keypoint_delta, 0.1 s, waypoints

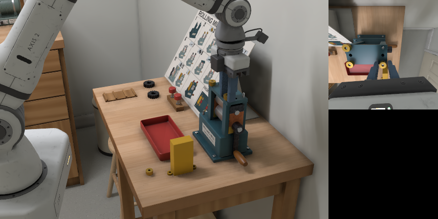R 153 495 945, 0 100 0, 41 0 -91, 27. Base. Camera 1551, -1 49 87, 100 3 0

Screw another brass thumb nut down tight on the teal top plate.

R500500501471501464526500535 B501500500
